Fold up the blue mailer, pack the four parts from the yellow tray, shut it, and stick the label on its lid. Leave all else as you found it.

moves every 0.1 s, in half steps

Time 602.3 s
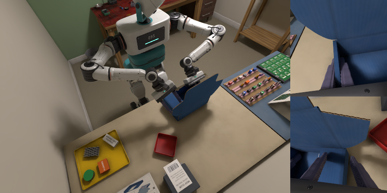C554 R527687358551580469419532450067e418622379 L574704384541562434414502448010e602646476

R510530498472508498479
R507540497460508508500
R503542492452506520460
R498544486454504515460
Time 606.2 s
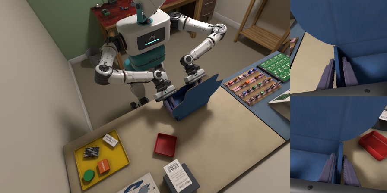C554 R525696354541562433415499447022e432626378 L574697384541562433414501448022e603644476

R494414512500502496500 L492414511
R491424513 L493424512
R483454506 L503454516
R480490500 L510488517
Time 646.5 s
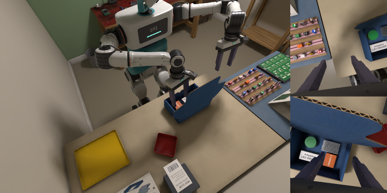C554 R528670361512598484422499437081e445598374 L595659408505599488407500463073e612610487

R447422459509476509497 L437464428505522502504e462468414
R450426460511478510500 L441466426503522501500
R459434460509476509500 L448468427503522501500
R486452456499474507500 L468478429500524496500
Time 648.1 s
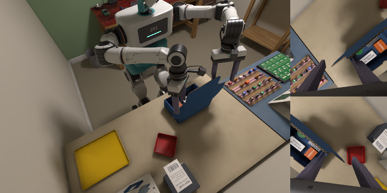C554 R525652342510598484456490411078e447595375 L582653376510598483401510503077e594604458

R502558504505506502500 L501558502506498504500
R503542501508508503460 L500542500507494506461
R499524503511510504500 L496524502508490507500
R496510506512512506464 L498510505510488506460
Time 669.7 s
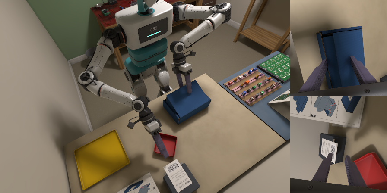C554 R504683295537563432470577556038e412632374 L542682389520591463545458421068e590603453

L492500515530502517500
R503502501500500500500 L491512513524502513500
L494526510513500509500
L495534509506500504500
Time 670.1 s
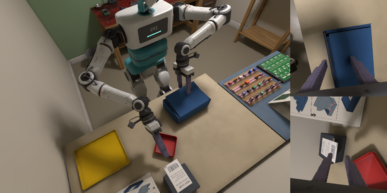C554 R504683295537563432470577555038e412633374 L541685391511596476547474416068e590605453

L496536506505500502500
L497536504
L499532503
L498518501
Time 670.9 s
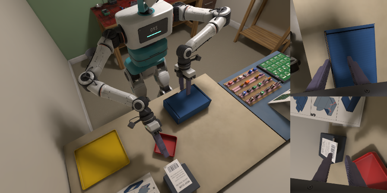C554 R504683295537563432470577555038e412633374 L542685389509598481548479415050e590608453

L542460445515500508486
L549472439516500510500
L551474438516500510486
L549474439515500508500
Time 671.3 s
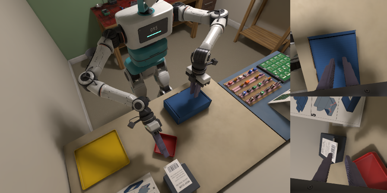C554 R504683295537563432470577555038e412633374 L553679376501600494549494413022e586608449

L546474443514500507500
L530482461509500505500
hold
hold
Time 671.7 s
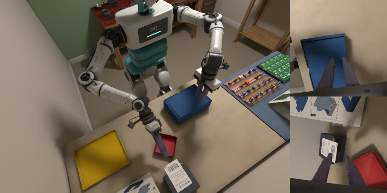C554 R504683295537563432470577555038e412633374 L558676369498600500549501413022e577610443

hold
hold
hold
hold
L501500502
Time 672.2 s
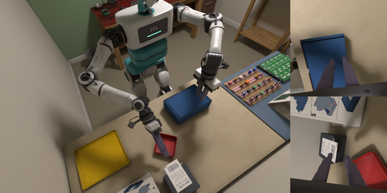C554 R504683295537563432470577555038e412633374 L558676369499600499549500413022e578610443

hold
L501500502
hold
hold
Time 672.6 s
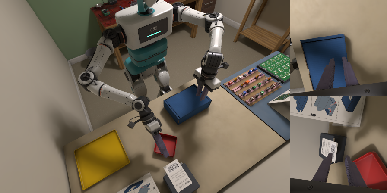C554 R504683295537563432470577555038e412633374 L558676370499600499549500413022e578610443

R511514481
R522526463
R526528457
R521520461 L500500500
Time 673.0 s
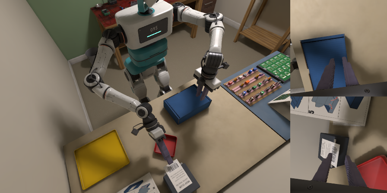C554 R509687287537563432469577556038e419634373 L558676370499600499549500413022e578609443

R518512467
R516504473500500500480
R510498484
R504490494499500498462
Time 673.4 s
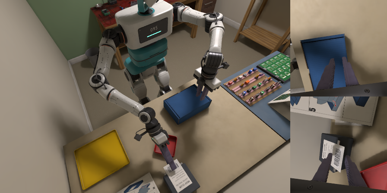C554 R511688283537564433470577556036e425635372 L558676370499600499549500413022e578609443

R499484498
R500482500
R503486492
hold
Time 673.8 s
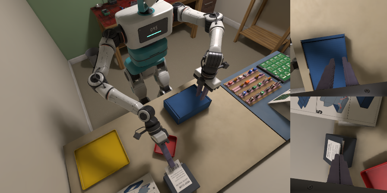C554 R511684283538562432470578555000e425634372 L558676370499600499549500413022e578609443

R500508500501500502500
hold
hold
R494488507
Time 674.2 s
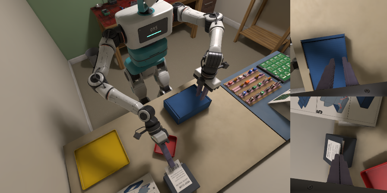C554 R511684283538562432470578555000e425634371 L558676370499600499549500413022e578609443

R490466516e479476499
R484446527
R480438534
R479436539
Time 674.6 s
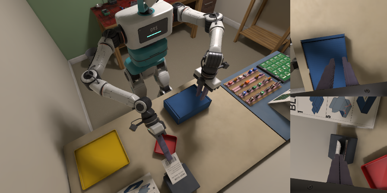C554 R508672289538563432470578555000e418629372 L558676370499600499549500413022e578610443

R479438545
R489454565
R500474584
R509490598
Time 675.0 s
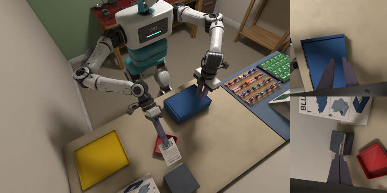C554 R506664304538563432470578555000e410625374 L558676370499600499549500413022e578610443

R512498605
R513502611
R513502611e502494499
R514502609
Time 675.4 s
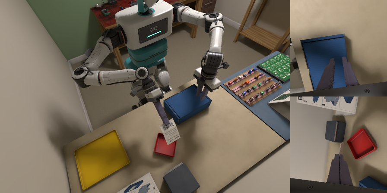C554 R508664325538563432470578555000e408625374 L558676370499600499549500413022e578610443

R516502610
R518504609
R522504607
R536506600
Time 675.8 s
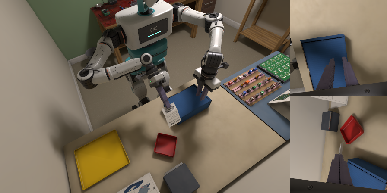C554 R513664351538563432470578555000e415626372 L558676370499600499549500413022e578610443

R553508592
R568510583
R575510579e623490497
R579510578e624460505
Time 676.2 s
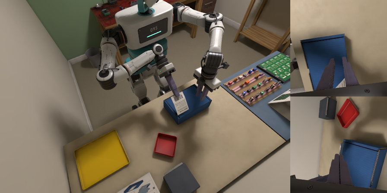C554 R528666369538563432470578555000e439626370 L558676370499600499549500413022e578610443

R572508572e614446517 Le500496500
R546506545e571464515
hold
R498502501502498499500
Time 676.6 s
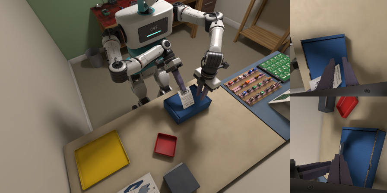C554 R536667377537563432470578555000e455619373 L558676370499600499549500413022e578609443

hold
hold
R503514496488500494500e507496501
R502530495479500488500e518496505
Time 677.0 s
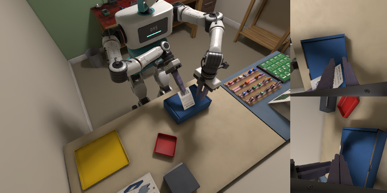C554 R536669376540558429472582551000e455619373 L558676370499600499549500413022e578609443

R498538505481498489500e527494510
R493538514488498493500e529494510 L495502498
R491542518e529494510 L472514493
R490546516e527498511 L447528487
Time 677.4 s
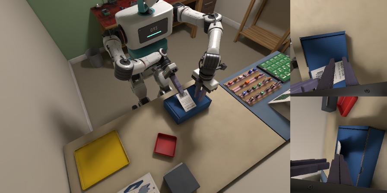C554 R535678379543550425476587543000e461618375 L554678369498600499549500413022e577610442

R491542513e527490511 L435532484500502500500
R494536510e525490510 L439532487
R498520505e518494509 L458532491
R499508503 L481534493
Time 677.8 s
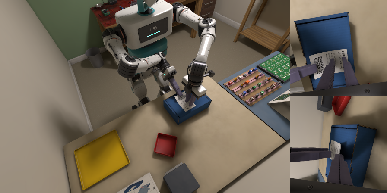C554 R534684381543550425476587544000e466616377 L543685366499600499548500412022e569613438

L491534495
L492528497
L495518498
hold
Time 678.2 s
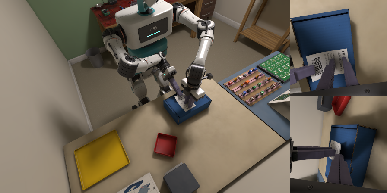C554 R534684381543550425475586544000e466616377 L543688366499600499548500413022e568616437

hold
R501500502500500500511
hold
hold
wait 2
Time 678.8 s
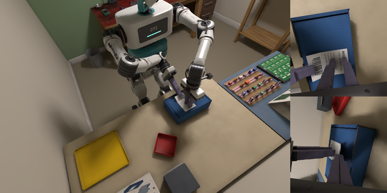C554 R534685381543550425475587544000e466616377 L543688366500600499548499413022e568616437

hold
hold
hold
hold
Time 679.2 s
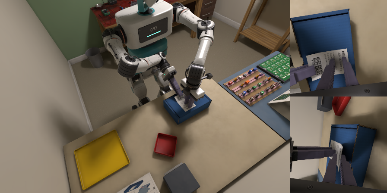C554 R534684381543550425475587544011e466616377 L543688366500600499549499413022e568616437

hold
R488492512503500501500e507478506
R467476538509500505500e513440514
R447466527518500509503e475418503
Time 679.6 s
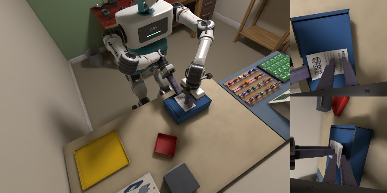C554 R530682385542553426474585546011e468610378 L543688366500600499549499413022e568615437

R434464482527502516500e399420479
R427464448534502521506 L490502507
R423462441536500520500 L482480522
R425460445536500520504 L476470538501502502500
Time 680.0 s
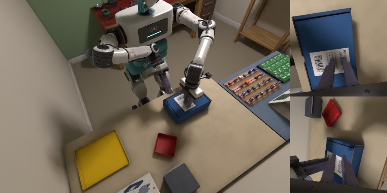C554 R515674378533573441464568564017e438596374 L541687368499600499548500412022e570614438

R426460446536500520500 L475478545
R429462443530500517510 L475498545
R429464438520500510500 L480512536
R428464437512500507510e414508528 L486522527
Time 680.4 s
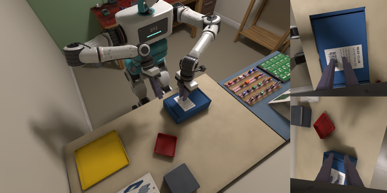C554 R499665365525588459457548577030e410595378 L536685377499600498548499412022e576612441

R429464434511500508500 L492534515
R445474449508500507500 L498530505
R473490475 L501516502
hold
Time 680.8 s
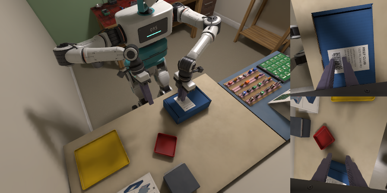C554 R488659355521591464455542579040e398597383 L535689379499600498548499412022e577613442

R503502496
hold
hold
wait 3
R501502497
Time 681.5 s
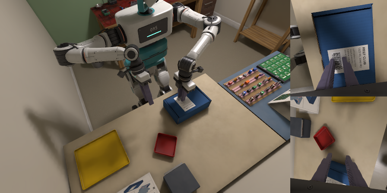C554 R488659355521591463455542579040e399597382 L535689379499600498548499412022e577613442

R503502496
hold
hold
hold
L508474507
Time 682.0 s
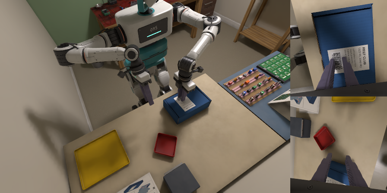C554 R488660355521591463455542579040e399597382 L535689379499600498548499412022e577613442

L518434514503500501505
L533414522
L547424533501500502511
L560436542
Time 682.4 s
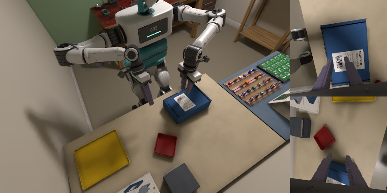C554 R488660355521591463455542579040e399597382 L541673384499600499548499412033e583606447

L566440546500500500507
L567442548
L563446545
L540468528
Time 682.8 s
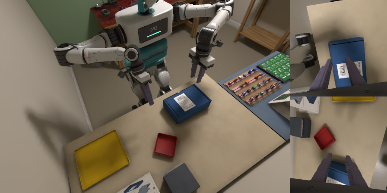C554 R488660355521591463455542579040e399597382 L556661394499600498548499412040e594600459

L513490509
hold
hold
L500500500
